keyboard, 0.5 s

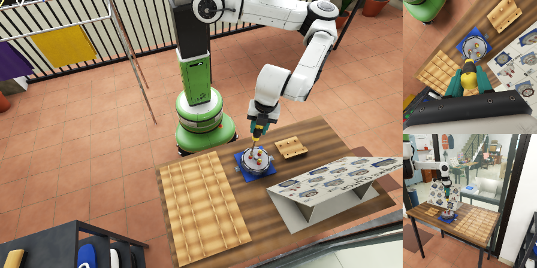R 163 611 424, -1 100 -2, 96 0 -26, 31. Base. Camera 884, -6 83 56, 100 7 0

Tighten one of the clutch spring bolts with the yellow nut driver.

> d1 s2 e60 x10
